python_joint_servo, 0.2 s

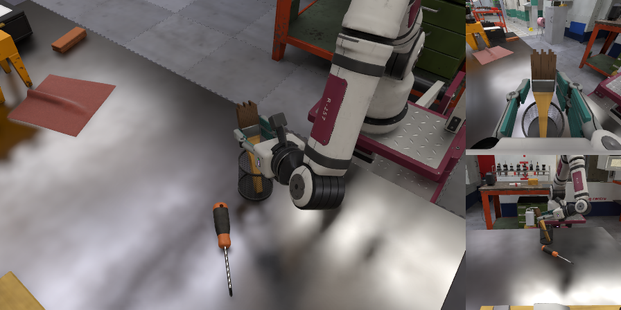R joints -5 35 3 115 -48 89 -22, 675 -135 157, -46 -81 -37, -87 50 0, 49. Torso joints 298. Camera 1181 191 764, -53 -40 -75, -60 80 0
arm.servo_j([-0.092, 0.616, 0.053, 2.007, -0.844, 1.555, -0.384])
arm.gripper.move(0.049)
torso.move(0.298)

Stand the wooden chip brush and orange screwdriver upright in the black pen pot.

arm.gripper.move(0.063)
